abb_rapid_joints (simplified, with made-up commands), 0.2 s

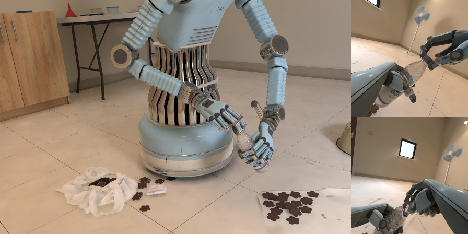R joints -8 25 -22 111 95 32 -45, 451 -192 329, 43 34 -84, 86 -43 27, 21, tips 16 69 128, 26 107 128, 6 108 128, -9 65 58, -21 62 51. L joints 65 18 -92 45 26 31 83, 460 -170 228, -58 -63 -52, -74 67 2, 17, tips 15 -64 128, 25 -102 127, 6 -92 128, -11 -109 122, -28 -126 107. Torso joints 22. Camera 1053 -1039 739, -69 64 -32, 70 71 -7
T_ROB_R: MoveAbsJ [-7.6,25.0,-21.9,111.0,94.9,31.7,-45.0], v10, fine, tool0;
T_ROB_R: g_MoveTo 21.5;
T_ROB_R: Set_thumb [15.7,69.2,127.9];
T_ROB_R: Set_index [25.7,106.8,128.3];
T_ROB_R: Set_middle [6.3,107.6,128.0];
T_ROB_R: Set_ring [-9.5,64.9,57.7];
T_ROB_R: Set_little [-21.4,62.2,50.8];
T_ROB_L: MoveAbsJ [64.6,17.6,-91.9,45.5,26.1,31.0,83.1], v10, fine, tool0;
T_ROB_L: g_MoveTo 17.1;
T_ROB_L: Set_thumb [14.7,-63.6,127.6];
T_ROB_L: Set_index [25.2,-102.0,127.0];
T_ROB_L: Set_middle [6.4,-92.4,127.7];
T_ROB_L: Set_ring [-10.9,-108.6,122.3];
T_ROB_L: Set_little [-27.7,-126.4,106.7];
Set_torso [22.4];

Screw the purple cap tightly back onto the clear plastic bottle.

T_ROB_R: MoveAbsJ [-7.5,25.1,-21.9,110.9,94.9,31.7,-45.0], v10, fine, tool0;
T_ROB_R: g_MoveTo 6.5;
T_ROB_R: Set_thumb [17.6,87.5,121.8];
T_ROB_R: Set_index [23.2,95.7,126.7];
T_ROB_R: Set_middle [6.1,96.3,125.0];
T_ROB_R: Set_ring [-10.0,64.6,58.0];
T_ROB_R: Set_little [-20.7,62.2,50.5];
T_ROB_L: MoveAbsJ [64.7,17.7,-91.8,45.7,26.1,30.7,83.0], v10, fine, tool0;
T_ROB_L: g_MoveTo 2.3;
T_ROB_L: Set_thumb [17.8,-75.6,125.6];
T_ROB_L: Set_index [24.1,-94.2,126.1];
T_ROB_L: Set_middle [6.1,-85.8,125.6];
T_ROB_L: Set_ring [-11.0,-108.5,122.0];
T_ROB_L: Set_little [-27.7,-126.2,106.7];
